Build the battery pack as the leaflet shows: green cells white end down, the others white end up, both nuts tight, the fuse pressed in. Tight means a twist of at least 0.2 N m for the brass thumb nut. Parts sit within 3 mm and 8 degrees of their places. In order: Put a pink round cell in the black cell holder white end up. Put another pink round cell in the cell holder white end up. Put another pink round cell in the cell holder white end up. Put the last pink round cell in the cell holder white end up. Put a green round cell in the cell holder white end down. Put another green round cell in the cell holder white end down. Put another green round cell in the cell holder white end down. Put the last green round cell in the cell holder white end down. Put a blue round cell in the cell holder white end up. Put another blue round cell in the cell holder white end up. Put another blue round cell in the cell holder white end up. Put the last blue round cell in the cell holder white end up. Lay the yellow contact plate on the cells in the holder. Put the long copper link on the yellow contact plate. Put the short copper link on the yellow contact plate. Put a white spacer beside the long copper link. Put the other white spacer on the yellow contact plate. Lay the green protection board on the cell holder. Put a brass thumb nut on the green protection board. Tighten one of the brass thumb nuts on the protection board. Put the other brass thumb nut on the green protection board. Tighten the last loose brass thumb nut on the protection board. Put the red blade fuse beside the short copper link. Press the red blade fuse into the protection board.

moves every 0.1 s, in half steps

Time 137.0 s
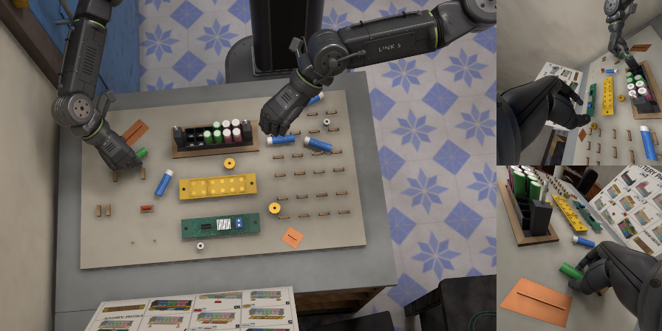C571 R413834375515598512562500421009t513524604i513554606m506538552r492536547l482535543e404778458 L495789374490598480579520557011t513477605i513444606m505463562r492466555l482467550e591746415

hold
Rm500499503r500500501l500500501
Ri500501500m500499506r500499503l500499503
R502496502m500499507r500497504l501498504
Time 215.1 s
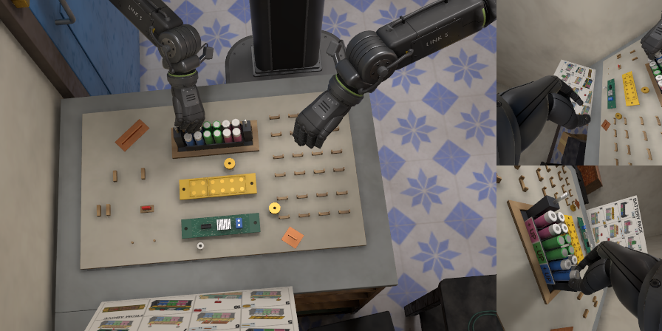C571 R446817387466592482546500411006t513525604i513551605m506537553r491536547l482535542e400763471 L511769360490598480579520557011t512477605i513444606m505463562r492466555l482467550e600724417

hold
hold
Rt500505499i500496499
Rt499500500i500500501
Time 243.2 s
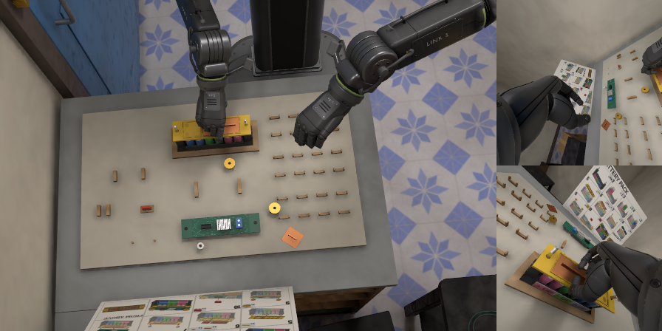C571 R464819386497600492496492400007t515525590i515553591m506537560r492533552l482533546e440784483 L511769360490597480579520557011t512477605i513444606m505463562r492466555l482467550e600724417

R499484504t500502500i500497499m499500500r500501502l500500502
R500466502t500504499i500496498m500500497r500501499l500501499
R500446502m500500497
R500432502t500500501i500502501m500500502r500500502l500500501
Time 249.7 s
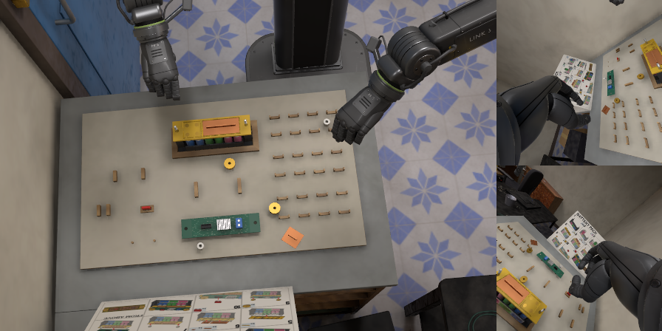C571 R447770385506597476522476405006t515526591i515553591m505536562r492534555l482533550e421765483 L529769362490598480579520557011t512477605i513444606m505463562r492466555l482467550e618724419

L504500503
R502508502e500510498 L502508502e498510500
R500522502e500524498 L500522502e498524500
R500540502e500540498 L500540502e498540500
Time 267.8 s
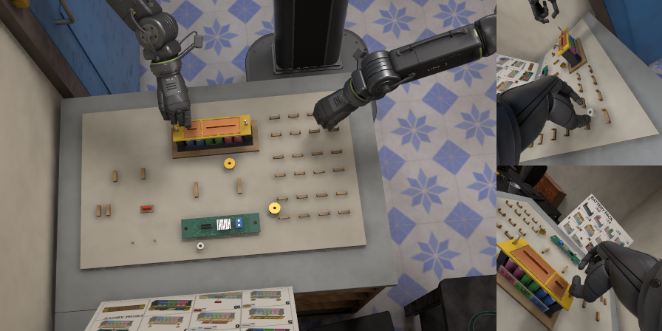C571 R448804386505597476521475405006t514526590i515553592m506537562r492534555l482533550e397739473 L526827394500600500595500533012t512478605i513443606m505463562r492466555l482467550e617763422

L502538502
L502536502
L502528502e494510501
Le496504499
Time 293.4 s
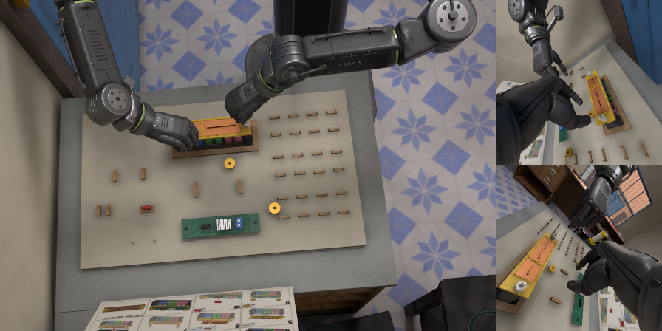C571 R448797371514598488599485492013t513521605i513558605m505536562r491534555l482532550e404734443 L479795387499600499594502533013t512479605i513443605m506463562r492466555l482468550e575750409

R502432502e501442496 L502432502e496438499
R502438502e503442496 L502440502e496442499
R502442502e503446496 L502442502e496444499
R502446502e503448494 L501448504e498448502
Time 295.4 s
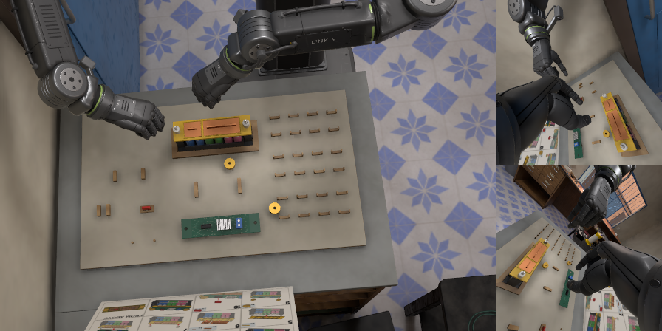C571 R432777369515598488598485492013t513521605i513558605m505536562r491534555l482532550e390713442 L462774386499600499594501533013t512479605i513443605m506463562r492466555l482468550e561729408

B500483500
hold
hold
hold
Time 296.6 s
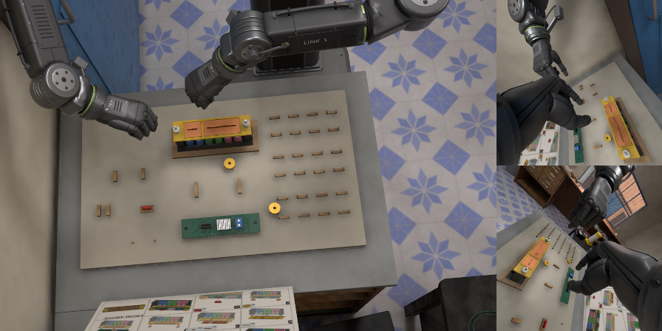C571 R431776369514598488599485492013t513521605i513558605m505536562r491534555l482532550e386713442 L462774385499600499594502533013t512479605i513443605m506463562r492466555l482468550e558729408

Re501530504
R497500504e501538504
Re501534506
Re501534506
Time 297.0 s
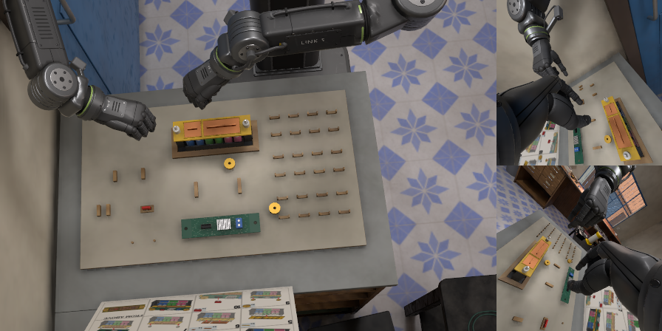C571 R430776369514598488599485492013t513521605i513558605m505536562r491534555l482532550e386717443 L461774385499600499594501533013t512479605i513443605m506463562r492466555l482468550e557729408

Re503538505
Re505540505
R504502501t500497500i500503500e506536503 L504498503
R509508496498506500500t500495500i500504500e506532499 L518496501
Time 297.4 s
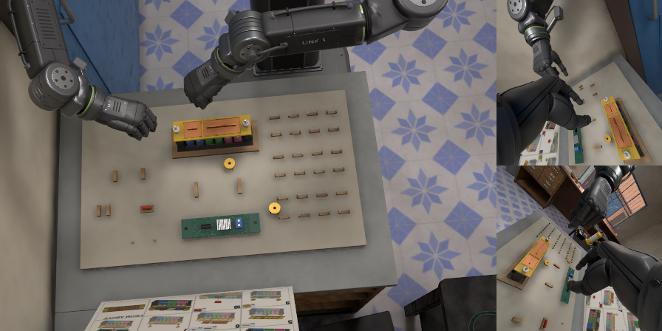C571 R430776369514598488599485492015t513520605i513559605m505536562r491534555l482532550e386723445 L461774385499600499594502533013t512479605i513443605m506463562r492466555l482468550e557729408

R519516485496512501500i500504500e509530496 L538492495498502502500
R534526472493522505500 L567486489495504503500
R548538462489532506500 L595484484493504505500
R558548454486544510500 L622480479491506506500
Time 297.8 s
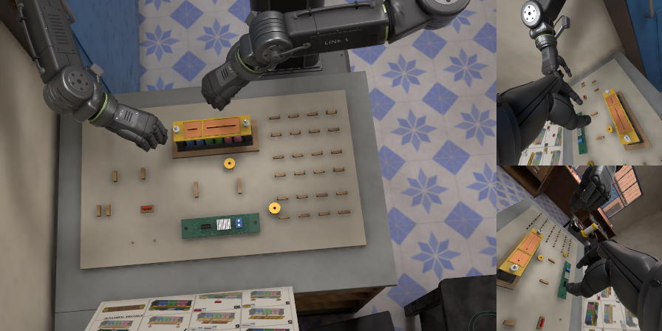C571 R435782364510598483597487479020t513517605i513562605m505536562r491534555l482532550e388728444 L472772383497600496595504532013t512479605i513443605m506463562r492466555l482468550e567729408

R562554451483554513500 L641476476490508508500
R563554449481562517500 L650474472488510510500
R565552447481564517500 L652476474488512510500
R567550448481566517500 L639480476490510510500e619488549
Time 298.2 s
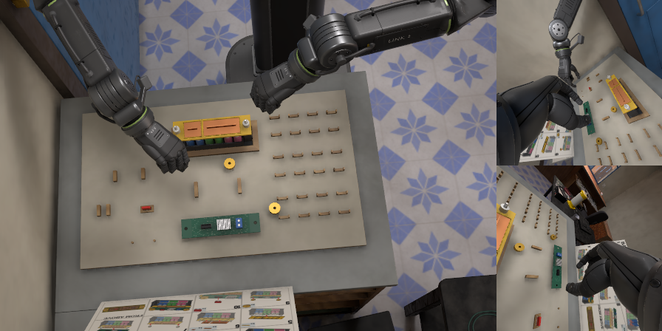C571 R444792355492597475585493448020t513516605i513562605m505536562r491534555l482532550e391732440 L496768378491599489596512526013t512479605i513443605m506463562r492466555l482468550e590728413

R569548448480566519500 L620490480493508507500
R567548446482568521500 L587502484
R564548443483570523500 L555512490498502502500
R562552443485572524500 L529512495
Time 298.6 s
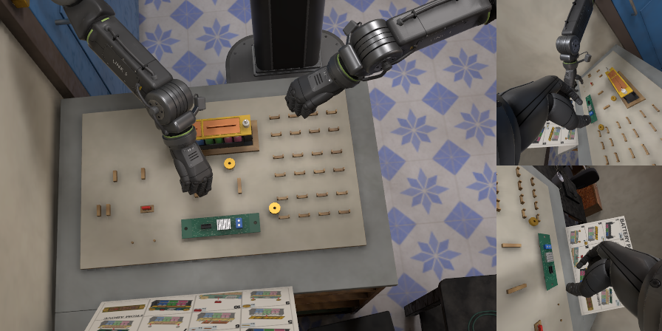C571 R454801345471592475561497421020t513516605i513562605m505536562r491534555l482532550e402744432 L510769375488598487596515523013t512479605i513443605m506463562r492466555l482468550e603727420

R560556444487572524500
R561562447491570525500
R558568450493566525500
R551572459495556524500
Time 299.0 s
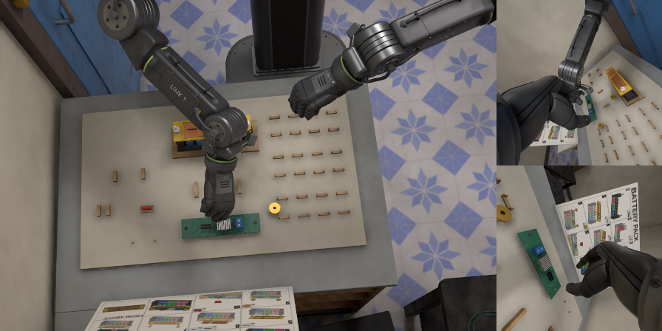C571 R463812336452587487526499403020t513516605i513562605m505536562r491534555l482532550e425756422 L511769375488598487596515523013t512479605i513443605m506463562r492466555l482468550e604728421

R540570471498544520500
R525558485499530514500
R514544492498520510500
R504526499 L497498504
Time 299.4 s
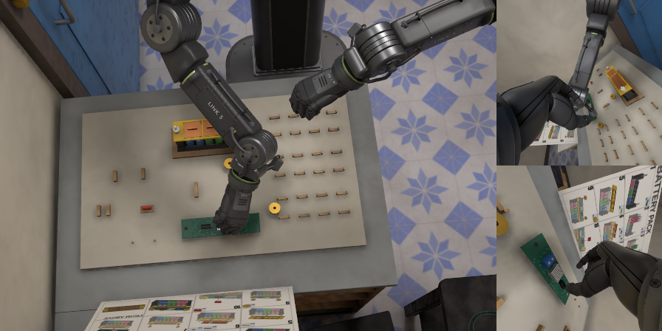C571 R467821333444583496509501400020t513516605i513562605m505536562r491534555l482532550e446759417 L511769375488598487596515523013t512479605i513443605m506463562r492466555l482468550e604728421

hold
R500502502
R500498502500500500500
hold
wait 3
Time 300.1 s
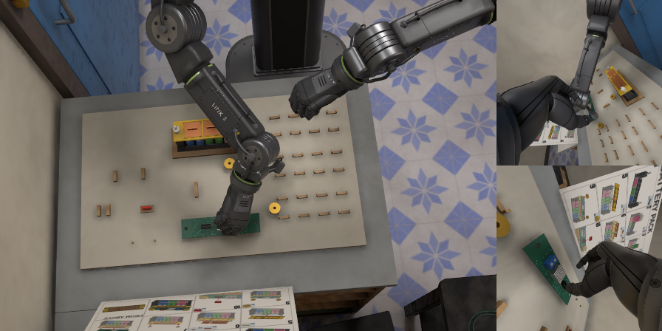C571 R467822333444582496507500400020t513516605i513562605m505536562r491534555l482532550e448759417 L511769375488598487596515523013t512479605i513443605m506463562r492466555l482468550e604728421

R498498502 L497498504
L495498503
hold
hold
hold
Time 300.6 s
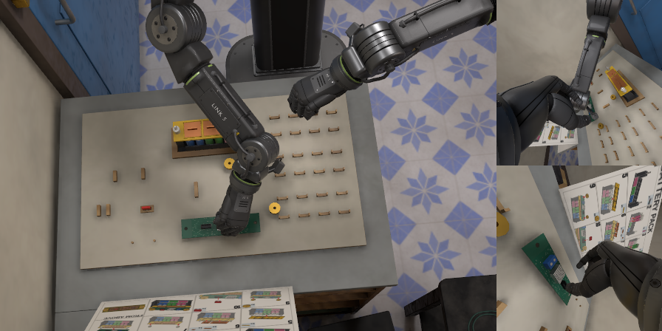C571 R467822333444582496507500400020t513516605i513562605m505536562r491534555l482532550e448759417 L510769375488598487596515523013t512479605i513443605m506463562r492466555l482468550e603728420

R497500504
R497510504
R497520504
R498532502
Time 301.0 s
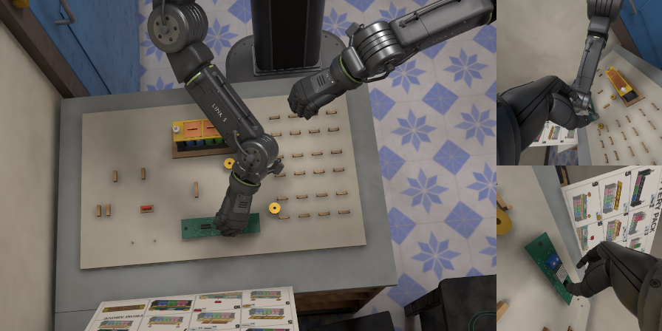C571 R466825333444582496507501400020t513516605i513562605m505536562r491534555l482532550e449759417 L510769375488598487596515523013t512479605i513443605m506463562r492466555l482468550e603728420

R500538502
R500534502
R500528502
hold
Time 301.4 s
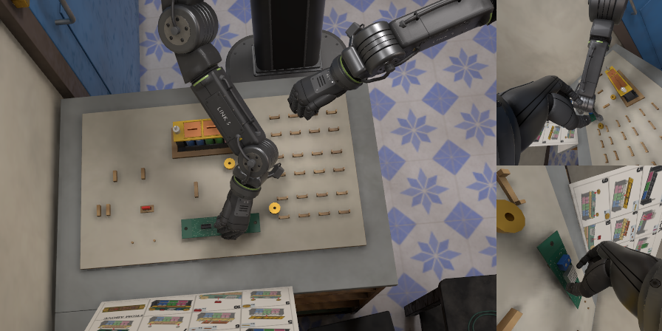C571 R466830333443582496507501400020t513516605i513562605m505536562r491534555l482532550e454760417 L510769375488598487596515523013t512479605i513443605m506463562r492466555l482468550e603728420

R499506504
hold
hold
hold
Rt500505500i500497500
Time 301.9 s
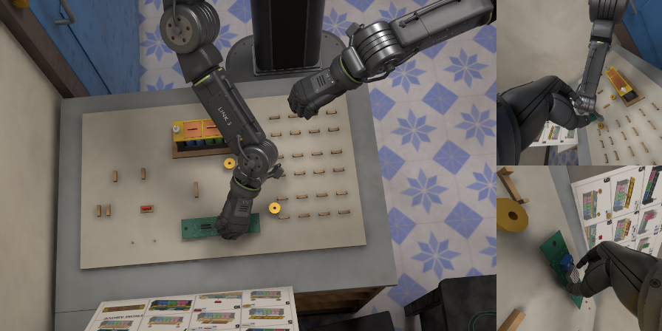C571 R466831333443582496507500400020t513517605i513562605m505536562r491534555l482532550e455760417 L510769375488598487596515523013t512479605i513443605m506463562r492466555l482468550e603728420

Rt500507500i500495500
Rt500507500
Rt500501500i500495500
Ri500495500
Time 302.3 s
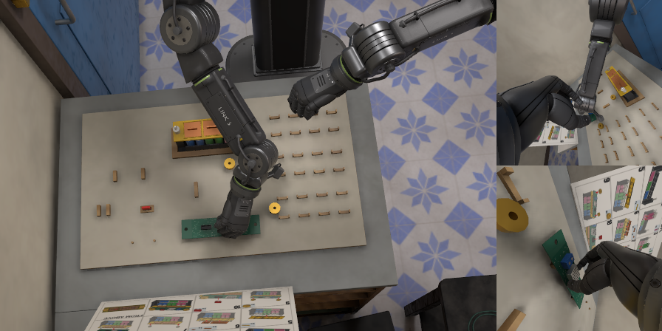C571 R466831333444582496507500400012t513522605i513557606m505536562r491534555l482532550e455760417 L510769375488598487596515523013t512479605i513443605m506463562r492466555l482468550e603728420

Ri500497500
Rt500506499i500496499
Rt500511497i501492497m500500498r500500498l501501498
Rt500513497i501491497m500500497
R500494502i502490497r500500498
R500488502m500500497r500500498l500500498
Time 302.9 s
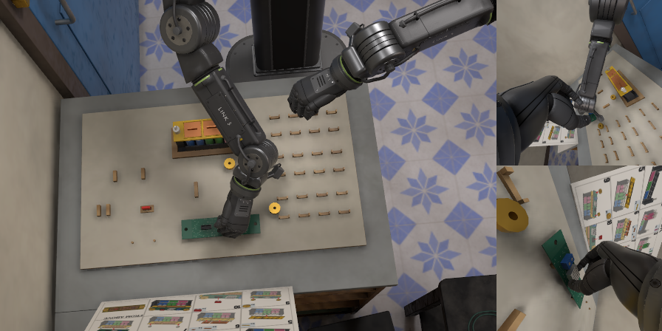C571 R466831333444582496507500400010t513523604i513555605m505536560r491534553l482533548e455760417 L510769375488598487596515523013t512479605i513443605m506463562r492466555l482468550e603728420

R500482502t501511497m500500497r500500498
R499478504r500500498l500500498
R499480504m500500497r500500498l500500498
R499482504
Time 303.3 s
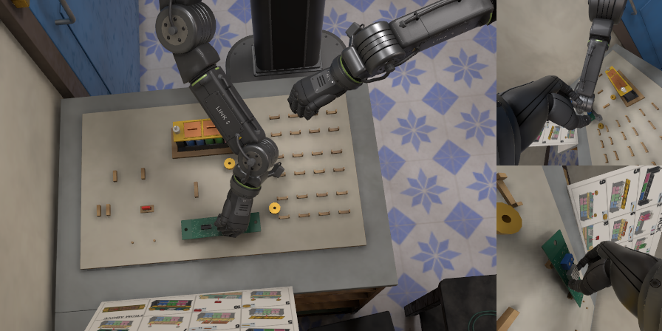C571 R466828333444582496507500400010t513524604i514555605m505536557r492534551l482533546e452760417 L510769375488598487596515523013t512479605i513443605m506463562r492466555l482468550e603728420

Rm500500497r500500498l500501498
hold
Rm500501498r500501498l500501498
hold
hold
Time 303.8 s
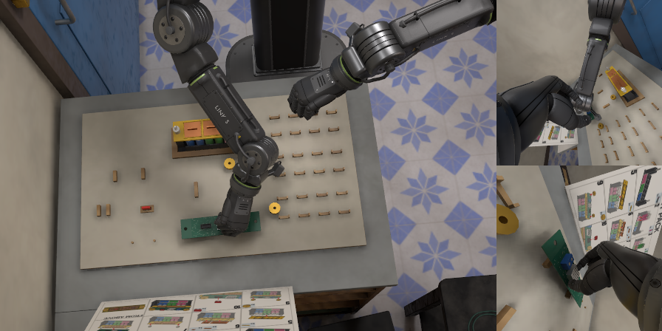C571 R466827333444582496507500400010t513524604i514555605m505537553r492535548l482534543e452760417 L510769375488598487596515523013t512479605i513443605m506463562r492466555l482468550e603728420

R498484508498498500500e486494497
R499468516496498499500t502510497i500490497r500501499l500501500e463496501
R498456540492494500500
R497452571486492499500
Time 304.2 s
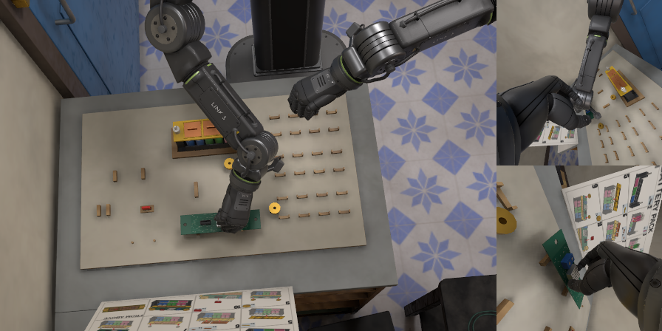C571 R467823335444582494509498400010t513523604i512555605m505537553r492536547l481535543e446760418 L510769375488598487596515523013t512479605i513443605m506463562r492466555l482468550e603728420

R494448605482490501500
R490448626482490501500
R495454623486492499500e421534581
R496462605e473570609
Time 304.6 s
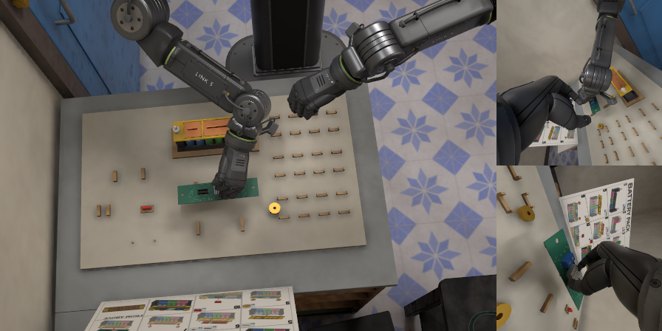C571 R466815352445581482515488402010t514523604i512555605m505537553r492536547l481535543e428764429 L510769375488598487596515523013t512479605i513443605m506463562r492466555l482468550e603728420

R495468589498502500500e516588627
R490470582e543590637
R488466595504508503500e582590658
R484462613509512506500e617582677
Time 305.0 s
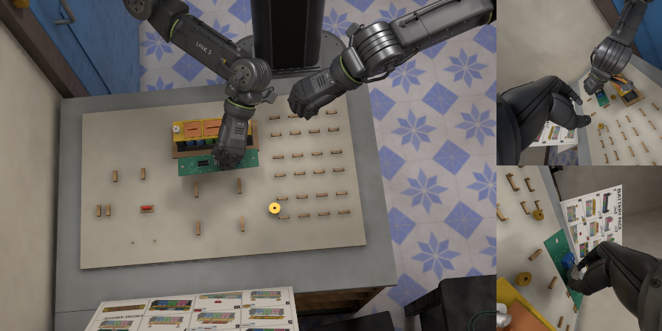C571 R466810366446582481515488402010t514523604i512555605m505537553r492536547l481535543e432778451 L510769375488598487596515523013t512479605i513443605m506463562r492466555l482468550e603728420

R479466618513516507500e633560668
R477476608515518507500e624534638
R483494578513514507500t499510497e594514593
R489510547e562504557
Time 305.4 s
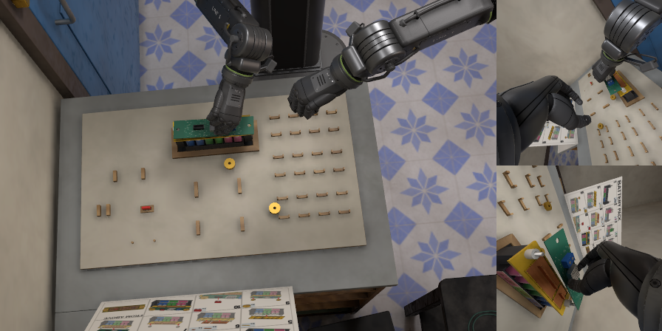C571 R464805384444583491508495400010t514523604i512555605m505537553r492536547l481535543e451786475 L510769375488598487596515523013t512479605i513443605m506463562r492466555l482468550e603728420

R493514523506506503500e535502529
hold
hold
hold
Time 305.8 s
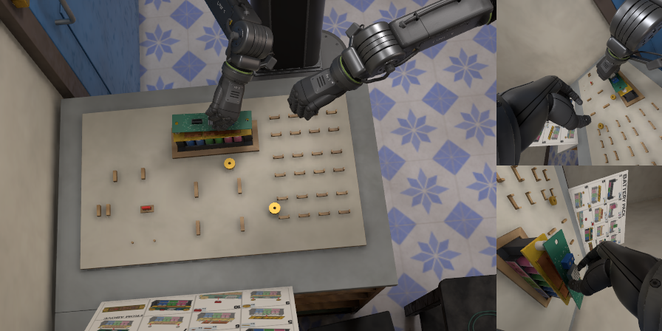C571 R463807386443582495505497400010t513523604i512555605m505537553r492536547l481535543e455786479 L510769375488598487596515523013t512479605i513443605m506463562r492466555l482468550e603728420

hold
hold
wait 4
R500500500
hold
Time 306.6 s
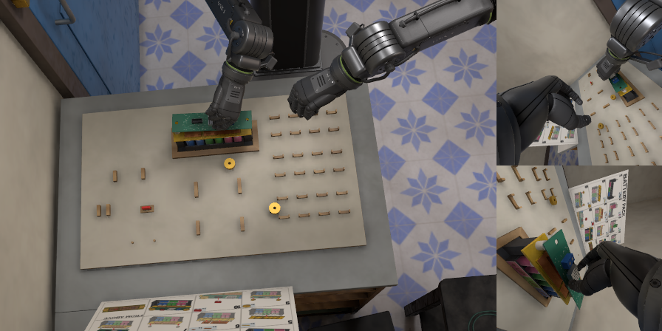C571 R463807386443582495505497400010t513523604i512555605m505537553r492536547l481535543e455786479 L510769375488598487596515523013t512479605i513443605m506463562r492466555l482468550e603728420

hold
hold
hold
R498498502500498500500
R494498501502492500500
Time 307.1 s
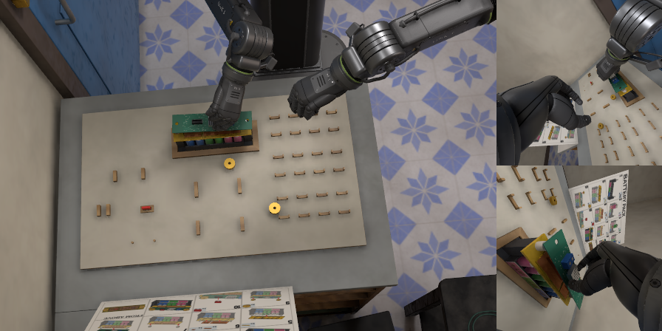C571 R463807386443582495505497400010t513523604i512555605m505537553r492536547l481535543e455786478 L510769375488598487596515523013t512479605i513443605m506463562r492466555l482468550e603728420

R494500501502490500500
R493504503
R495506503
R498508502500498498500
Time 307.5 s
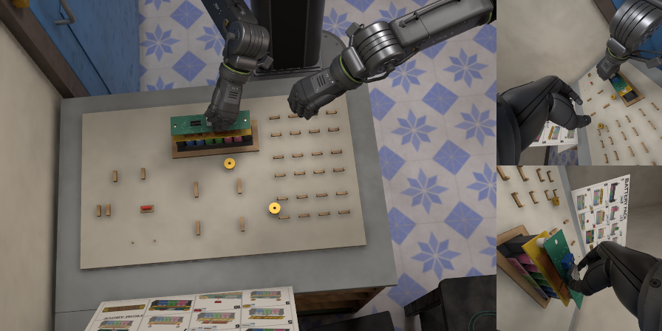C571 R462808386443582493510498400010t513523604i512555605m505537553r492536547l481535543e453786479 L510769375488598487596515523013t512479605i513443605m506463562r492466555l482468550e603728420

R500508502
R500508502
R500510502
R500510502
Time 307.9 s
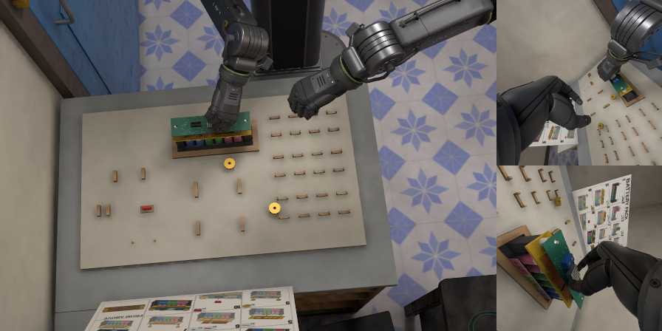C571 R462809386444582493510498401010t513523604i512555605m505537553r492536547l481535543e453786479 L510769375488598487596515523013t512479605i513443605m506463562r492466555l482468550e603728420

R500510502
R500510502
R500508502
hold
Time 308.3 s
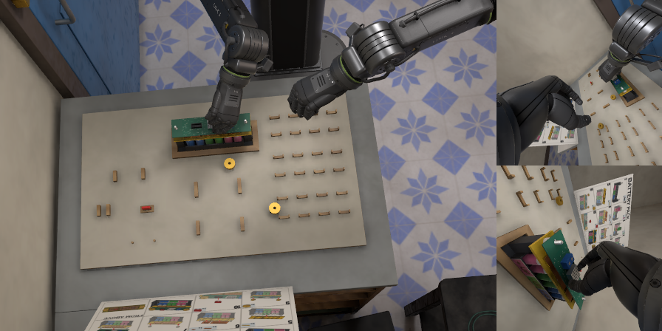C571 R462811386444582493510498401010t513523604i512555605m505537553r492536547l481535543e453786479 L510769375488598487596515523013t512479605i513443605m506463562r492466555l482468550e603728420

hold
hold
Rt500508498i501491498
Rt500503499i500497499
Rt500499500i500501500
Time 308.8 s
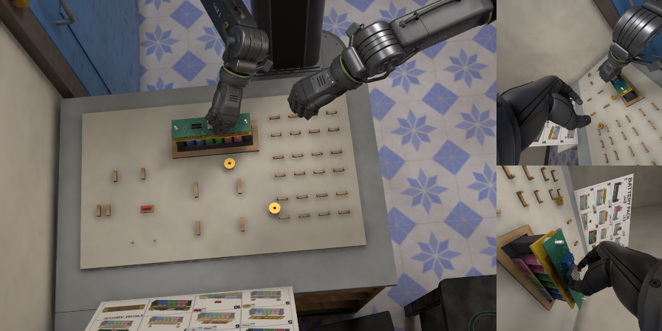C571 R462812386444582493510498401011t512523604i512556605m505537553r492536547l481535543e453786479 L510769375488598487596515523013t512479605i513443605m506463562r492466555l482468550e603728420

Rt500499500i500501500
Rt500498500i500502500
Rt500498500i500502500
Rt500496500i500504500
R500500502t500496500m500499503r500500501l500499502
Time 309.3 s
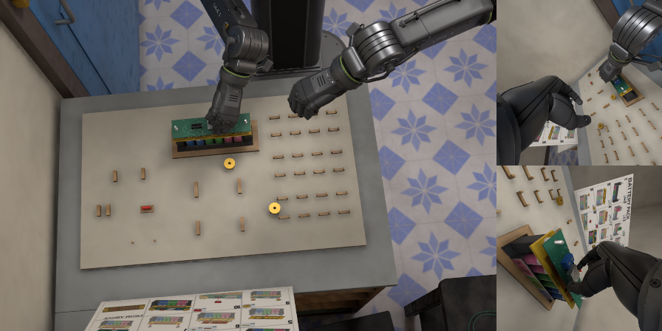C571 R462811386444582493510498401017t512519604i512560605m505537553r492536547l481535543e453786479 L510769375488598487596515523013t512479605i513443605m506463562r492466555l482468550e603728420

Rm500500505r500497503
Ri500501500m500500505r500498505l501498505
R500498502i500501500m500500505r500499503l501499502
R500486502m500500504r500500502
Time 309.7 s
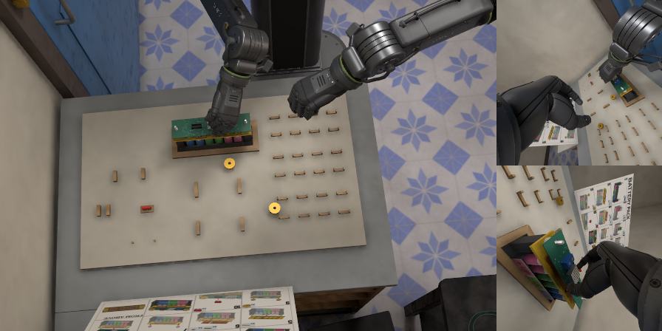C571 R462811386444582493510498401019t512517604i512562605m505537559r492534552l482533547e453786479 L510769375488598487596515523013t512479605i513443605m506463562r492466555l482468550e603728420

R500470502500498500500m500500504r500500502l500500501
R503460494501486496500m500500502
R507458485502472490500
R511468474505456483500r500500502l500500501
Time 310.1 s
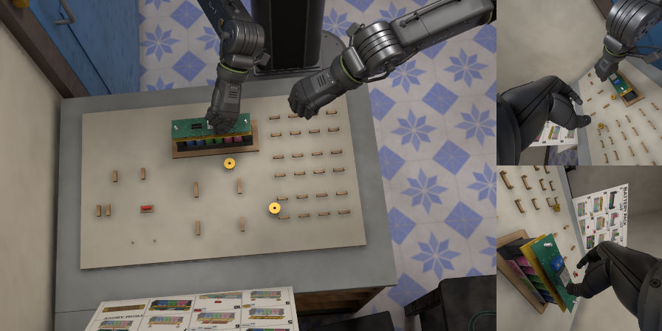C571 R463806384447584488519499402020t512517604i512562605m505537562r492534553l482533548e451786478 L510769375488598487596515523013t512479605i513443605m506463562r492466555l482468550e603728420

R513478464508442479500l500500501
R514490458511434476500r500500502l500500501
R514496458511428474500l500500501
R513508462515426474500
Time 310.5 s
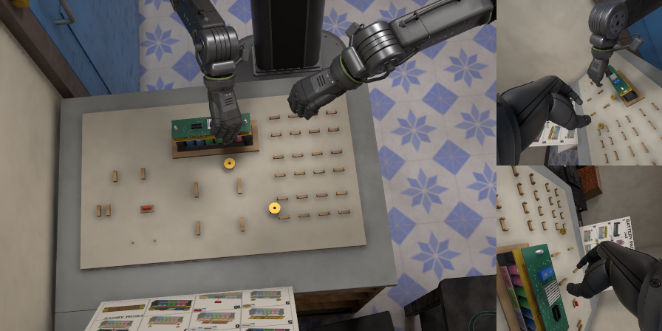C571 R466805377465591478554500416020t512517604i512562605m505537562r492534555l482533549e439785471 L510769375488598487596515523013t512479605i513443605m506463562r492466555l482468550e603728420

R511518465519426475500l501499501
R508526471521426477500
R505532476523426478500
R501536482524426480500
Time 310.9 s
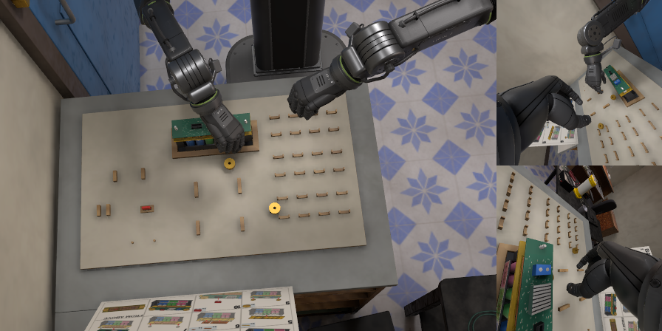C571 R469810372485597479584501446020t512517604i512562605m505537562r492534556l482533550e426779460 L510769375488598487596515523013t512479605i513443605m506463562r492466555l482468550e603728420

R501538486525428485500
R502542488527428487500e479456408
R502546490528430491500e487448400
R500546492525436495500e497448402
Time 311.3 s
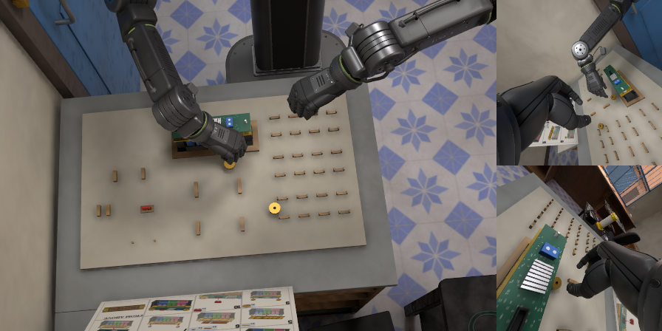C571 R470817370498600491599501484020t512517604i512562605m505537562r492534556l482532550e421772446 L510769375488598487596515523013t512479605i513443605m506463562r492466555l482468550e603728420

R497544495521446496500e508456414
R496538497515462499500e516468436
R498530500510476500500e517480454
R500520502e514488472
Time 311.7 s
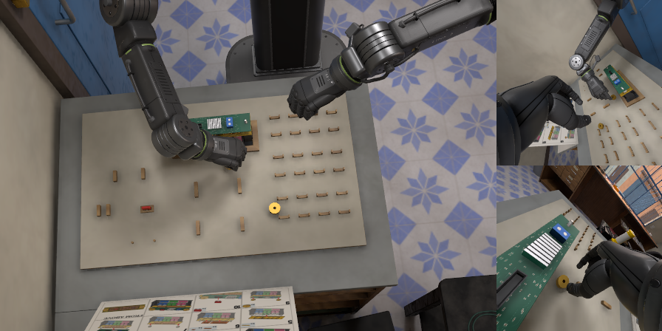C571 R470824370500600499600500506020t512517604i512562605m505537562r492534556l482532550e422766435 L510769375488598487596515523013t512479605i513443605m506463562r492466555l482468550e603727420

R500510502502494500500
hold
hold
hold
R500510502
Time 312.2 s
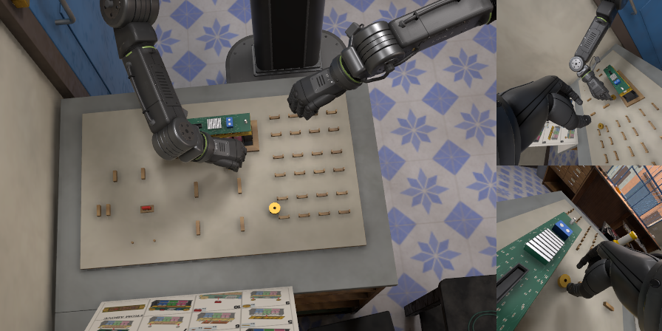C571 R469825370500600500600500508020t512517604i512562605m505537562r492534556l482532550e423765433 L510769375488598487596515523013t512479605i513443605m506463562r492466555l482468550e603727420

R500522502e506498491
R500534502e509498487
R502538502e512500488
R502536502
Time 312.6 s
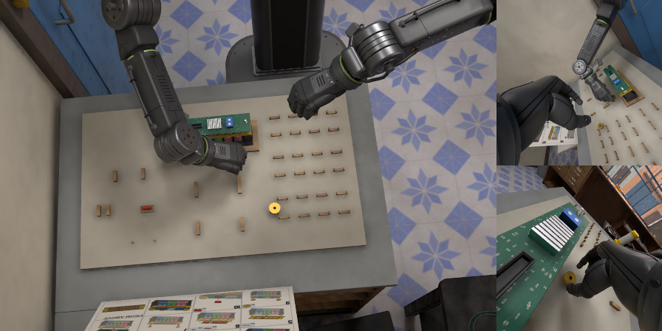C571 R469831370500600500600500508020t512517604i512562605m505537562r492534556l482532550e424765432 L510769375488598487596515523013t512479605i513443605m506463562r492466555l482468550e603728420

R502528502
R502516502
hold
hold
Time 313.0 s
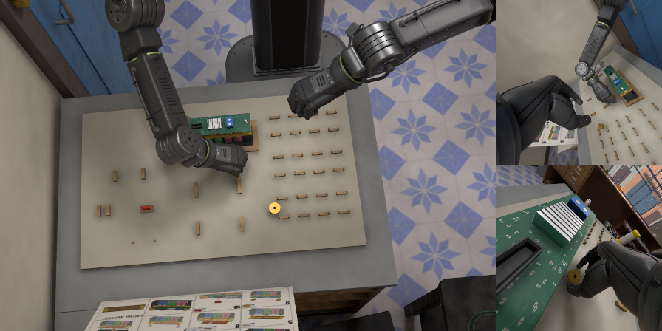C571 R470834370500600500600500508020t512517604i512562605m505537562r492534556l482532550e425766432 L510769375488598487596515523013t512479605i513443605m506463562r492466555l482468550e603728420

hold
Rt500502500i500497500
Rt500504500i500495500
hold
Rt500504500i500495500
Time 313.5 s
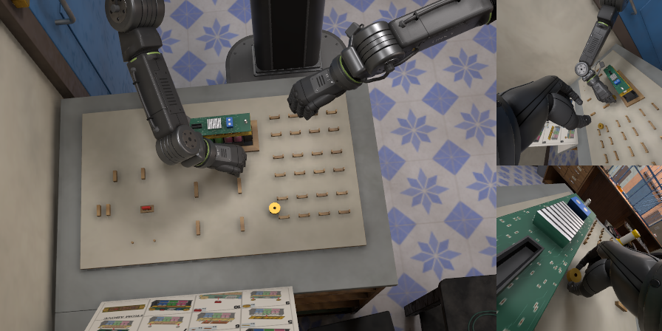C571 R470834370500600500600500508015t512520604i512558605m506537562r492534556l482532550e425766432 L510769375488598487596515523013t512479605i513443605m506463562r492466555l482468550e603728420

Rt500504500i500495500
Ri500495500
Rt500499500i500499500
Rt501504499i501495498r500500499
Rt501509498i502491497m500500498r500500498l500500498
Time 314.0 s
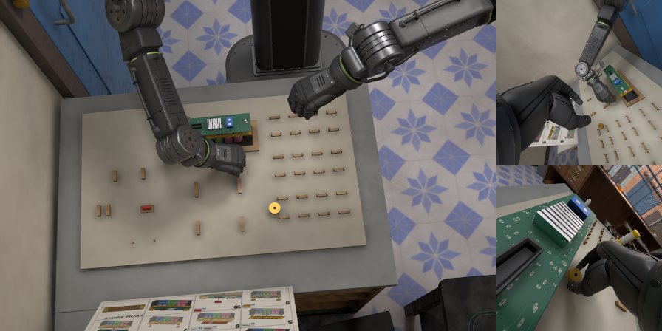C571 R470834370500600500600500508013t512521604i513555605m506537562r492534555l482532550e425766432 L510769375488598487596515523013t512479605i513443605m506463562r492466555l482468550e603728420

Rt501511497i502490497m500500497r500500497
Rl501500498
R500494502t501510498i501491498m500500497r500500498l501500498
R500490502r500500498
